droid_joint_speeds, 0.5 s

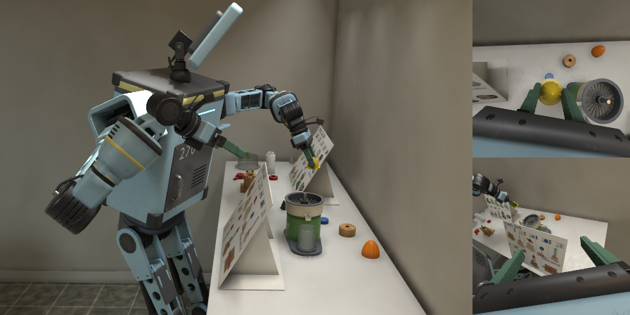R joints 36 64 15 136 -73 78 -4, 346 -254 423, 43 71 -56, 86 -52 0, 110. L joints 107 82 -97 135 -115 75 66, 399 356 239, 44 5 -90, 14 -99 1, 40. Torso joints 496. Base. Camera 875 -1278 714, -42 87 -26, 90 44 1

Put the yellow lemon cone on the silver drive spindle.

[0.00, 0.00, 0.00, 0.00, 0.00, 0.00, 0.00, 0.00, 0.00, 0.00, 0.00, 0.00, 0.00, 0.00, 0.00, 0.99, 0.000, 0.035, -0.055, -0.017]
